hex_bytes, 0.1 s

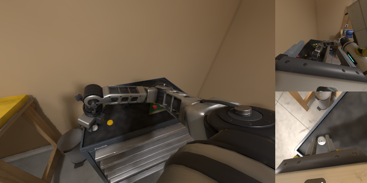R -214 386 271, -30 95 9, 28 0 96, 29. L -282 -68 76, 78 18 59, 55 25 -80, 110. Base. Head -42 34. Camera 402, 0 56 83, 100 0 0

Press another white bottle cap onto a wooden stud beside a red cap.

80A8007E3800800800FFF800800800800800800000800800800800800
